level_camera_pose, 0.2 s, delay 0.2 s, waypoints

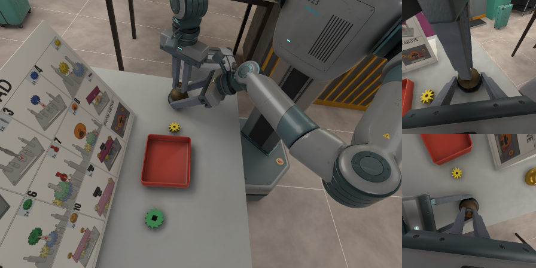R 8 485 518, 0 100 0, -87 0 50, 22. L 9 535 518, -73 64 23, 30 0 96, 73. Base. Camera 553, 13 81 57, 99 -16 0
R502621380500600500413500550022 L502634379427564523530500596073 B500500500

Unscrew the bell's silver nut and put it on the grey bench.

R502621379500600501405500468000 L502634380427564523530500596063
